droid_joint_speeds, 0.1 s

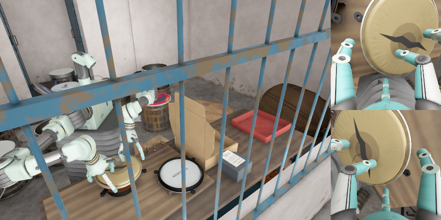R joints 102 105 -92 131 -105 103 -76, 263 -413 139, 11 31 -94, -31 -89 -33, 115, tips 0 -33 147, 71 41 147, -71 41 147. L joints 92 -18 -86 88 -114 89 -30, 311 -272 138, -11 -30 -95, -31 -89 32, 115, tips 0 33 147, 71 -41 147, -71 -41 146. Torso joints 269. Base. Camera 652 -1050 822, -14 88 -46, 99 13 -6

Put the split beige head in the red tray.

[0.05, -0.05, -0.12, 0.07, -0.02, -0.10, 0.15, 0.19, 0.000, 0.000, 0.000, 0.000, 0.000, 0.000, 0.000, 0.000, 0.000, -0.02, -0.09, -0.02, -0.09, -0.01, -0.02, 0.01, 0.19, 0.000, 0.000, 0.000, 0.000, 0.000, 0.000, 0.000, 0.000, 0.000, 0.003, 0.000, 0.000, 0.00]
